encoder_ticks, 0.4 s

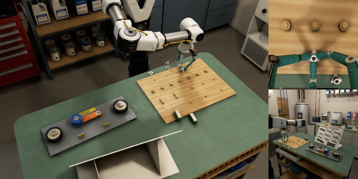R joints 82 13 -97 99 -100 82 27, 387 98 22, 0 1 -100, -50 -87 0, 11, tips 0 -11 199, 11 6 199, -10 5 199. Torso joints 398. Base. Camera 1289 -651 1066, -62 29 -73, 45 89 -2
2986,2191,941,3172,913,2982,2359,11,0,-11,199,11,6,199,-10,5,199,398,0,0,2048

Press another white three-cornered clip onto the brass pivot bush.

3032,2211,974,3207,958,3024,2360,0,0,-1,195,-5,-3,192,5,-3,193,398,0,0,2048
